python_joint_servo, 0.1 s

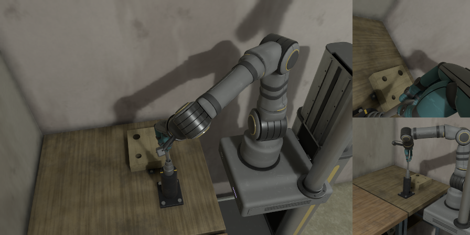R joints 91 4 125 102 -40 90 105, 398 81 1071, 0 0 -100, 38 -92 0, 3, tips 12 30 104, 19 45 106, 3 46 105. Torso joints 492. Camera 448 609 1724, -11 -69 -71, -99 17 -1
arm.servo_j([1.593, 0.078, 2.183, 1.779, -0.694, 1.567, 1.832])
arm.gripper.move(0.003)
arm.move_thumb(0.012, 0.030, 0.104)
arm.move_index(0.019, 0.045, 0.106)
arm.move_middle(0.003, 0.046, 0.105)
torso.move(0.492)

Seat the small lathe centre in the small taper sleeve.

arm.servo_j([1.577, 0.088, 2.192, 1.869, -0.729, 1.516, 1.919])
arm.gripper.move(0.000)
arm.move_thumb(0.015, 0.040, 0.101)
arm.move_index(0.017, 0.037, 0.103)
arm.move_middle(0.003, 0.044, 0.103)
